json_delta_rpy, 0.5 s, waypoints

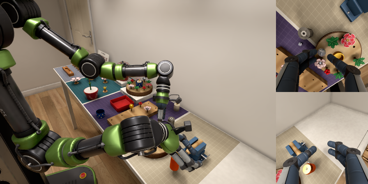R 572 -435 169, 67 -33 -67, -44 -90 0, 29, tips 0 -23 146, 12 23 147, -12 23 147. L 605 -155 93, 0 0 -100, -54 -84 0, 26, tips 0 22 146, 12 -21 147, -12 -21 146. Base. Camera 301 -690 597, 29 81 -50, 94 -34 -1

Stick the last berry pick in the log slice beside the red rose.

{"right": {"position": {"x": 4.7, "y": 205.9, "z": -11.3}, "rotation": {"roll": 8.2, "pitch": 18.2, "yaw": 4.7}, "grip": 0.20, "thumb": {"thumb_x": 0.0, "thumb_y": 1.0, "thumb_z": 0.0}, "index": {"index_x": 0.0, "index_y": -1.7, "index_z": 0.0}, "middle": {"middle_x": 0.0, "middle_y": -1.8, "middle_z": 0.0}}, "left": {"position": {"x": -11.3, "y": 154.9, "z": 74.1}, "rotation": {"roll": -7.1, "pitch": -17.8, "yaw": 14.3}, "thumb": {"thumb_x": 0.0, "thumb_y": -0.7, "thumb_z": -0.2}, "index": {"index_x": 0.0, "index_y": 0.1, "index_z": -0.2}, "middle": {"middle_x": 0.0, "middle_y": 0.3, "middle_z": 0.8}}, "base": {"forward": -0.1, "left": 0.1, "turn_left": 0.0}}
